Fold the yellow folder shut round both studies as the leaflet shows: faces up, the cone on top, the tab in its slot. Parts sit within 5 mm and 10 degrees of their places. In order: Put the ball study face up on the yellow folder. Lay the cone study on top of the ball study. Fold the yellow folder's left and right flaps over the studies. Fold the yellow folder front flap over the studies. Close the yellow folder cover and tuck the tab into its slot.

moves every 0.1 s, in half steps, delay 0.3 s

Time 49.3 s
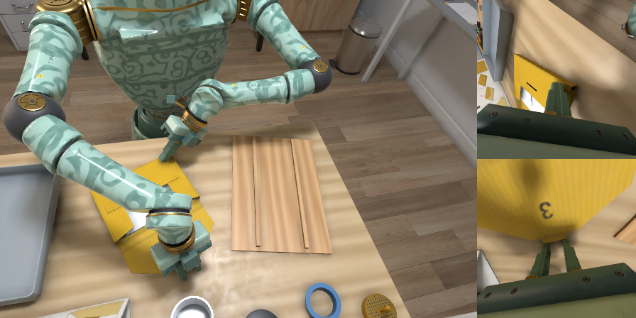C554 R487673295516597479582499557024e418604342 L461667369443573462560568542000e562621410

R491496511508500507500
R491500511508500507500
R491508509512500507500
R493512508513500509500
R498510506512500507500
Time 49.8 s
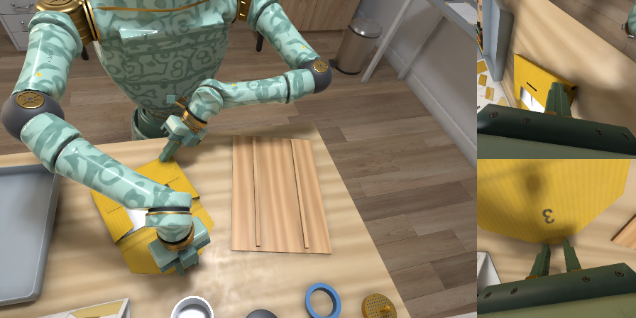C554 R485672298512598484582499557024e418603342 L461667369443573462560568542000e562621410

R500500500508500505500
R505488492
R507480488504500504531
R505484492
hold
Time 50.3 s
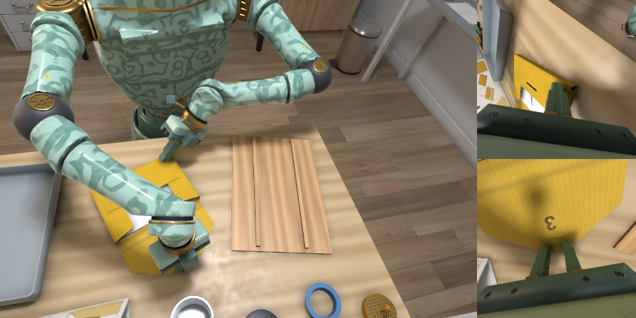C554 R484673300506600493582499557024e422604343 L461667369443573462560568542000e562621410

R500500498
R500500498
hold
hold
R509506487500500500469
R518512475
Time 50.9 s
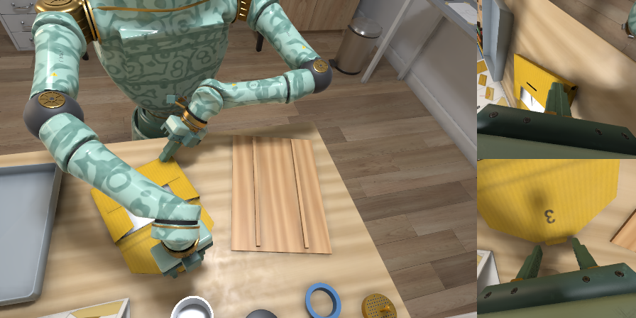C554 R485670298505600495582499557055e425604344 L461667369443573462560568542000e562621410

R515522481
R507526492498500500500
R500518498
R500508498
hold
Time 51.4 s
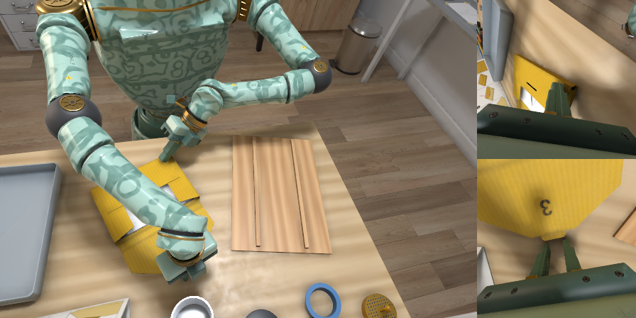C554 R488673295504600495582499557024e432607346 L461667369443573462560569542000e562621410

hold
R498502502
R494500506
R493498508
R496496506
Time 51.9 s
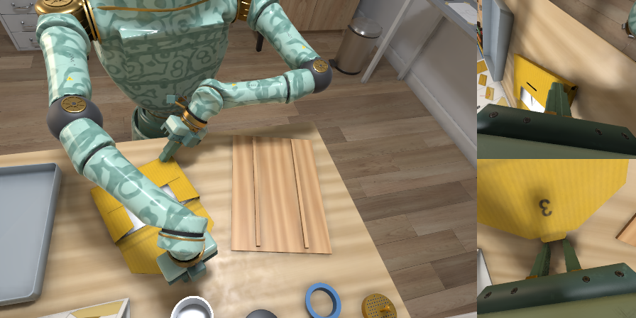C554 R488674295504600494582500557024e432608346 L461667369443573462560568542000e562621410

R496492506496500498500
R491490511492500493500e455476487
R489492515491500491500
R489500517492500493500
R491510515500500500500
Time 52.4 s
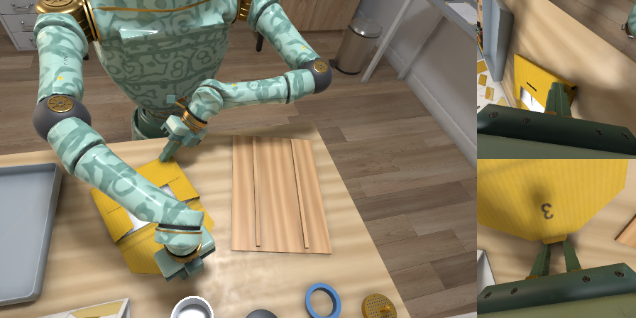C554 R487673296506599491582500557024e428606344 L461667369443573462560569542000e562621410

R493514512510500507500
R496510506512500507500
R500502500510500505500
R504490494506500504500
R507480490504500504531
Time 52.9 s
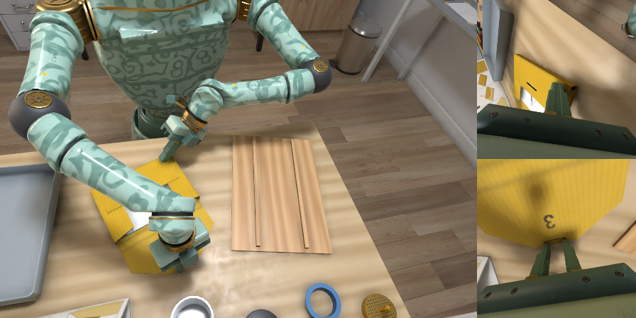C554 R484673300507599490583500556024e420603343 L461667369443573462560568542000e562621410

R507484492
hold
R500500498
hold
hold
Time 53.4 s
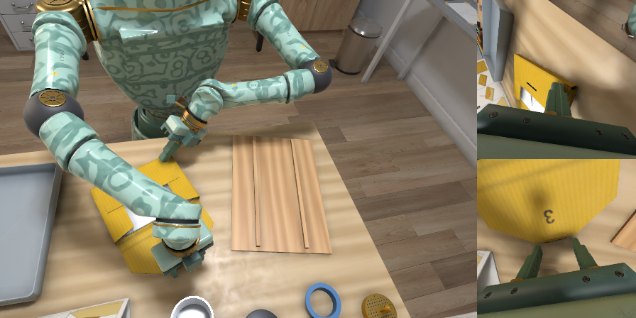C554 R485670299504600494582500557055e425603344 L461667369443573462560568542000e562621410

hold
hold
hold
R500502498
hold
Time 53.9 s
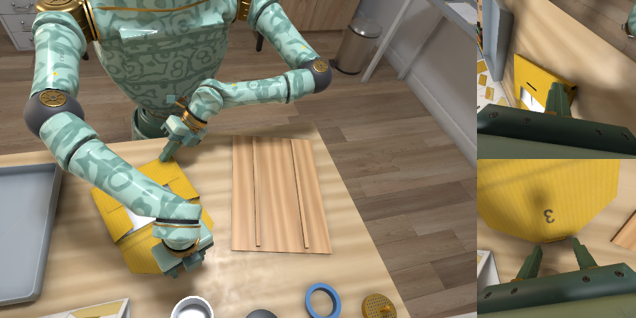C554 R485670298504600494582500557055e426603344 L461667369443573462560568542000e562621410

hold
R500500498
hold
R500502500
R498512502
R496520504
R498516502
R500506500
hold
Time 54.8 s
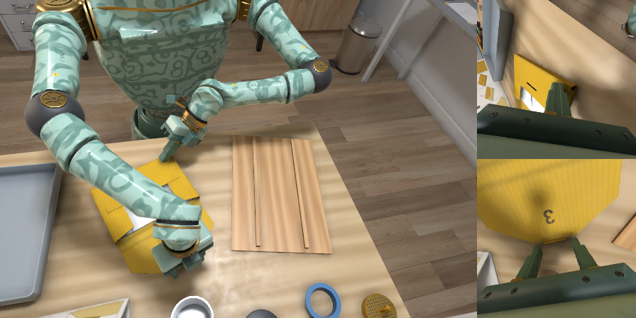C554 R485672298504600494582500557055e426604344 L461667369443573462560568542000e562621410

R500502500502500500479
hold
hold
hold
R500496500498500498500
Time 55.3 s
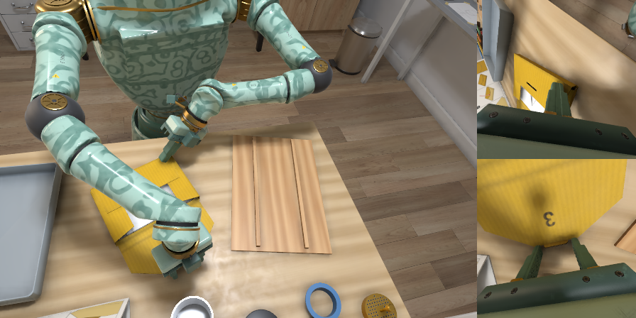C554 R485673299504600495583500556043e425605344 L461667369443573462560568542000e562621410

R498472502489500491500
R494444506477500484500
R487424515473500482500e412438492
R482422523471500480500e410438500
R478426533471500480500
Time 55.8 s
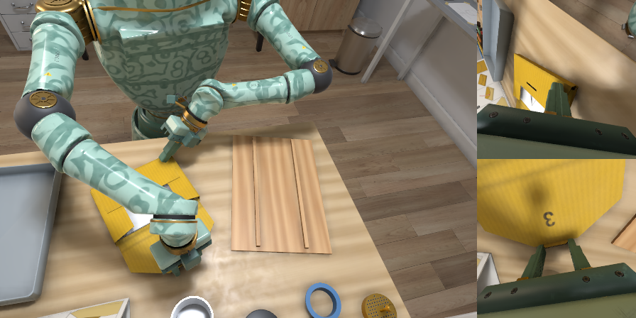C554 R485670299508599489583500556043e422603343 L461667369443573462560568542000e562621410

R471430540471500480500
R464436552471498478500
R458444563471498478500
R451456575471498480500
R455470571475498482500
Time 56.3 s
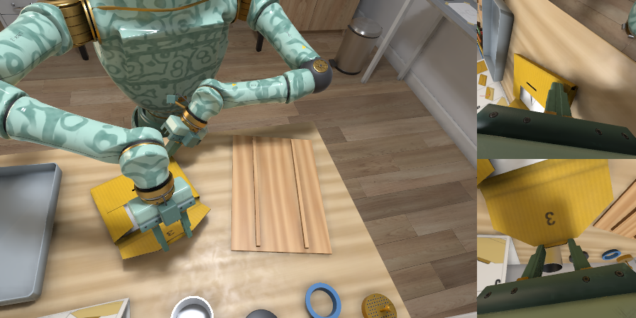C554 R479650306526589461583500556043e398589343 L461667369443573462560568542000e562621411

R486492523487498489500
R524514470496498496500
R544532439
R542544439e547522481
R538556446e545526483
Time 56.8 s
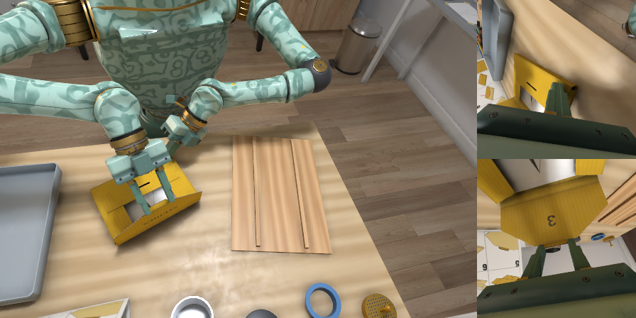C554 R471642318537574444583500556043e379587348 L461667369444573461560568542000e562621411

R531562454
R518546473
hold
hold
hold
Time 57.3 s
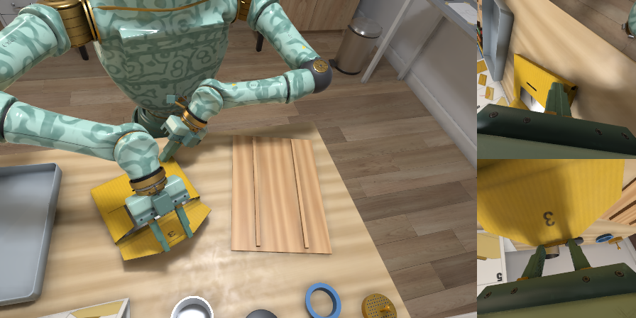C554 R481654304539573444583499556043e390593344 L461667369443573462560568542000e562621410

R498506502502500502510
hold
hold
R500502498
R502500496504500502500
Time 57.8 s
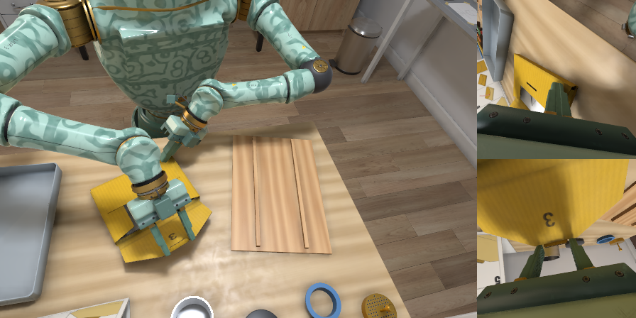C554 R481655304538574444583500556053e391595343 L461667369443573462560568542000e562621411

R507498488513500509500
R512496479525500518500
R516516475531500522500
R518540475533500522473
R511558481531500522500
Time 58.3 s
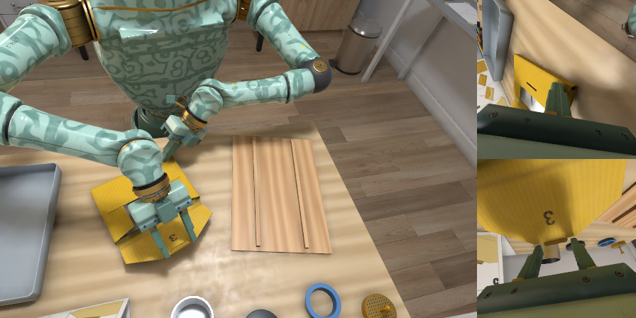C554 R482655302535579449583500556053e393594343 L461667369443573462560568542000e562621411

R505556490531500520500
R491516511529500520500
R478468533525500518500
R466440550519500513500
R456440561517502511500
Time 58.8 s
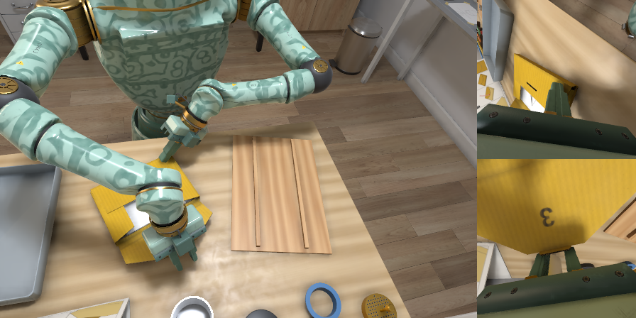C554 R485665298518595475583499556026e410596342 L461667369443573462560568542000e562621410

R449450573
R444462578504500504500e431454513
R440476584498500500500e421462517
R438490588496500498500e419476518
R440512586494500496500e421490519
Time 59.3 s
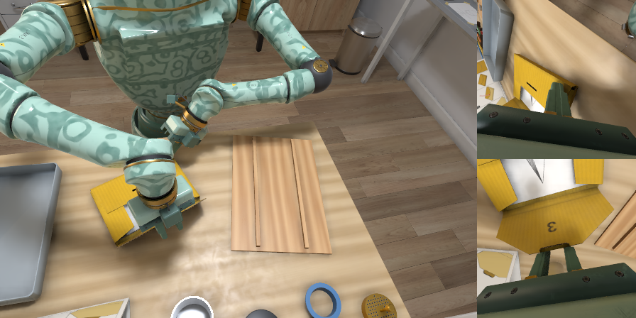C554 R475651313509599488583499556026e404587343 L461667369443573462560568542000e562621411

R444528582494500496500e429502517
R451552575
R460562561
R475546536502500500500
R489518513
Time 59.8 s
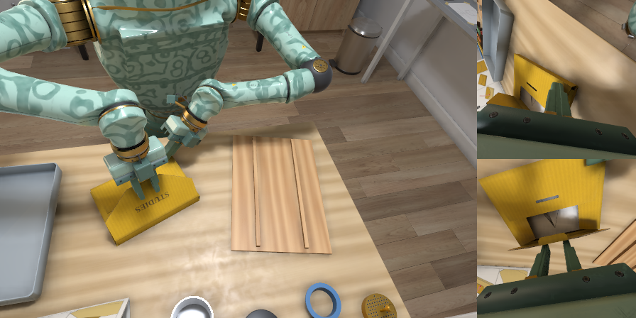C554 R460653335512598482582500557026e385582348 L461667369443573462560568542000e562621411

hold
hold
hold
R500502500 L500508502
R500504500 L500498504
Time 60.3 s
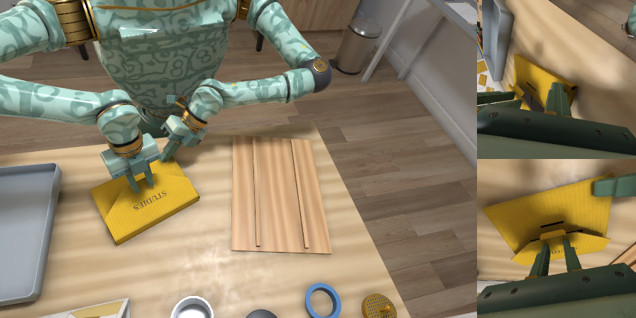C554 R456660341512598483582500557026e380586348 L461667369443573462560568542000e562621411

R500508500 L498496506
R500510502 L495498508
R498516504 L496504506
R498522506 L498508504
R498518506 L498510504
hold
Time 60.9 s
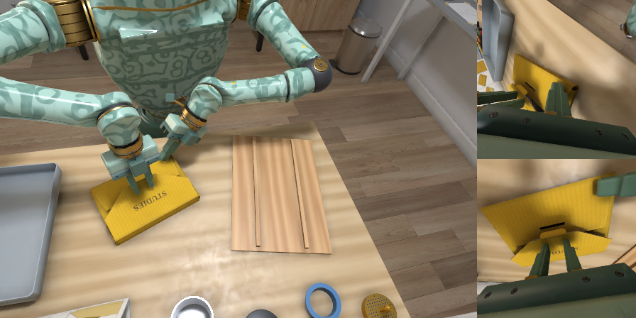C554 R456662341512598483582500557026e380586348 L461666369444574462560568542000e562620410

hold
R500500500
hold
R500494498 L498502504
R500492498 L498498504
R500496500 L498502504
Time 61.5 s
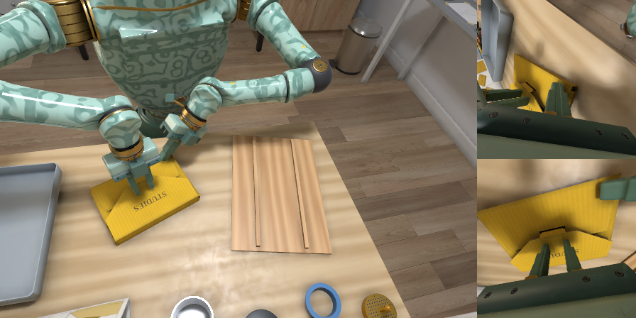C554 R455665342512598483582500557025e380588348 L461667370444574462560568542000e561620410

R500506502 L498508504
hold
hold
hold
hold
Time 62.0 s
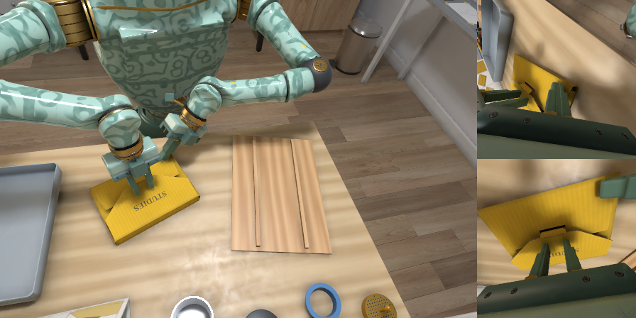C554 R455664342512598483582500557026e380588348 L461667370444574462560568542000e561620410

hold
R500500502
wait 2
R500508502
R500514504
R500516502 L500506500
R500512502 L500508500
R500508500 L500508498
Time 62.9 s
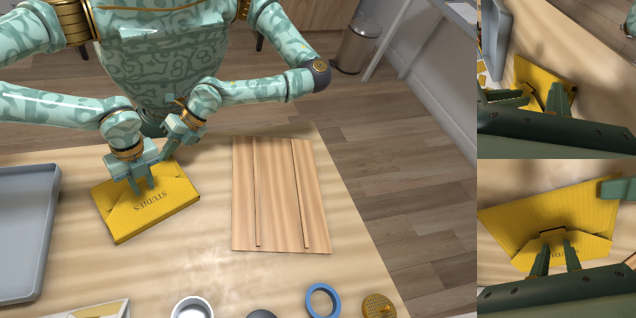C554 R455666342512598483582500557026e380588348 L461667370444574462560568542000e561620410

R500510500
R498512500
R498510502
R498494502
R498478502
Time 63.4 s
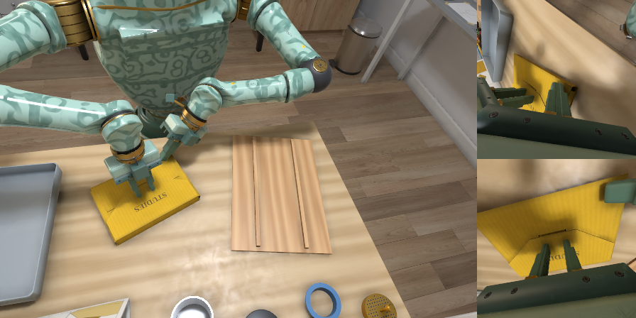C554 R455668343512598483582500557026e381590347 L461667370444574462560568542000e562620410

R500478500
hold
hold
hold
R500474500 L500482500
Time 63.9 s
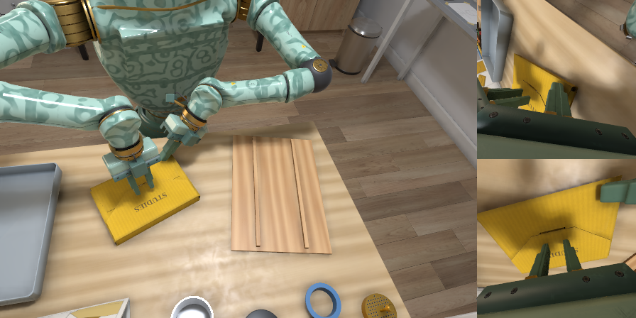C554 R455665343512598483582500557026e380589348 L461667370444574462560568542000e562620410

R498450498502500500522 L502458500502500496531
R486442497506500504500 L510444505509500489500
R468446492511500509534 L523444514516500477540
R447450482515500511500 L541444521518500471528
R428452475515502511514 L556442526518500471536
R416454470513502511500 L566444531518500475500
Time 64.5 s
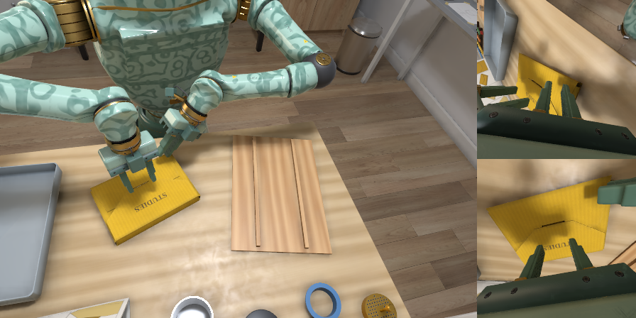C554 R454657342511598485582500557048e378584349 L462661370447577464563564544031e562613409

R414460466511500509508 L568448533516500477511
R422468469510500507500 L562456530513500481500
R436478475508500507500 L548468523511500487500
R463488487 L527482514
R486496495
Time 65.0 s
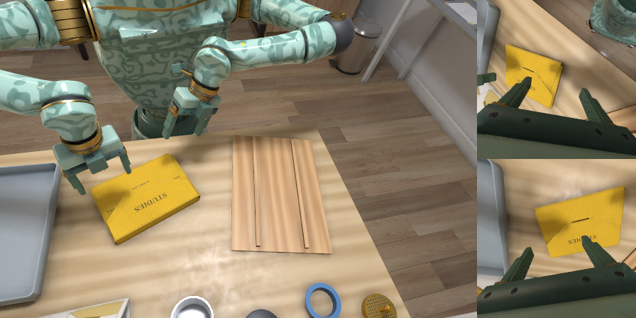C554 R436645336503600497583499556090e365582357 L477647376466591476575541552090e564589412

hold
hold
hold
hold
hold
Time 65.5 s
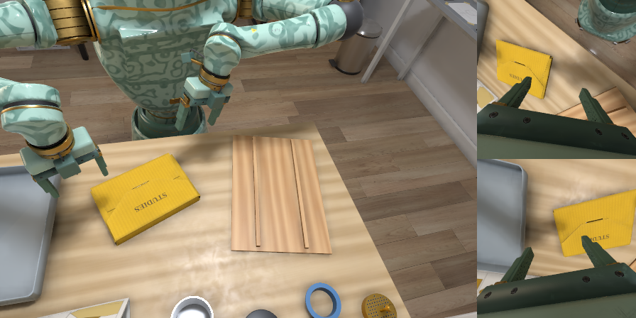C554 R427642332501600500583499556090e360583360 L483642379471594481577535554090e567583415

hold
hold
hold
hold
hold
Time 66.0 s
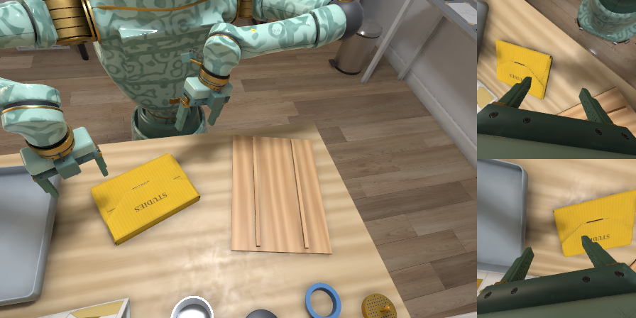C554 R427642332500600500583500556090e360583360 L483642379471594481577534554090e567583415

hold
hold
hold
hold
hold
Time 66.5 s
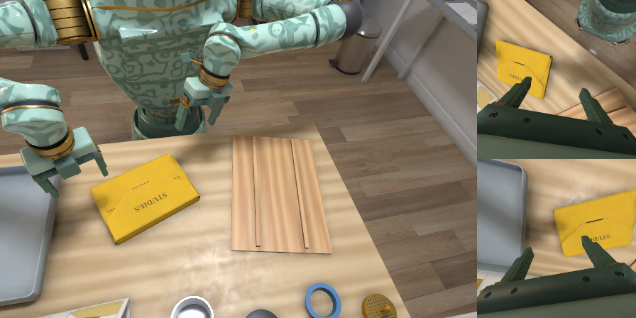C554 R427642332500600500583500556090e360583360 L483642379471594481577534554090e567583415

done
